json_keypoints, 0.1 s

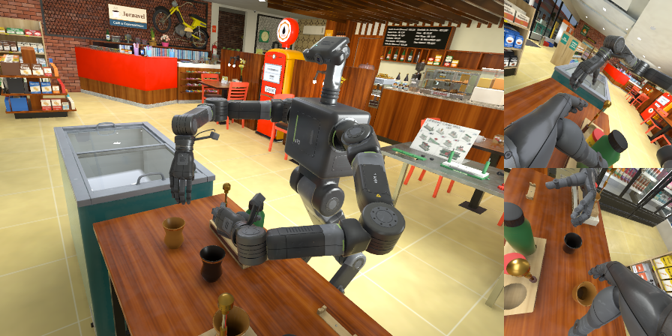R 503 -15 223, -15 -24 -96, 35 89 -28, 96, tips 15 -13 123, 21 105 124, 4 106 126, -13 107 122, -28 101 104. L 399 199 241, -64 -69 -33, -72 69 -4, 96, tips 15 12 123, 21 -105 124, 4 -106 125, -13 -107 122, -27 -101 104. Base. Camera 705 893 703, -40 -83 -38, -91 39 10
{"right": {"points": [522.0, 13.9, 337.7, 483.2, -66.7, 238.9, 523.7, 37.1, 206.5], "thumb": [15.1, -12.5, 122.9], "index": [20.8, 105.4, 124.2], "middle": [3.8, 106.2, 125.6], "ring": [-12.7, 107.2, 121.9], "little": [-27.7, 101.0, 104.0]}, "left": {"points": [476.2, 281.6, 280.6, 357.5, 238.6, 238.0, 441.3, 158.6, 243.1], "thumb": [15.4, 12.5, 122.9], "index": [21.3, -105.4, 124.4], "middle": [3.9, -106.1, 125.4], "ring": [-12.6, -107.0, 121.7], "little": [-27.5, -101.2, 103.9]}, "base": [0.0, 0.0, 0.000]}

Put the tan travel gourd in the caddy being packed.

{"right": {"points": [511.1, 6.4, 322.2, 499.5, -71.9, 214.9, 519.8, 40.3, 193.5], "thumb": [15.4, -11.9, 123.1], "index": [20.7, 105.6, 124.7], "middle": [4.1, 106.6, 125.6], "ring": [-12.4, 106.6, 121.6], "little": [-28.4, 104.2, 102.6]}, "left": {"points": [476.3, 281.8, 281.0, 357.6, 238.7, 238.3, 441.4, 158.7, 243.4], "thumb": [15.4, 12.7, 123.2], "index": [21.4, -106.1, 124.3], "middle": [3.8, -105.9, 125.3], "ring": [-12.6, -107.1, 121.7], "little": [-28.2, -104.5, 101.8]}, "base": [0.0, -0.1, 0.000]}
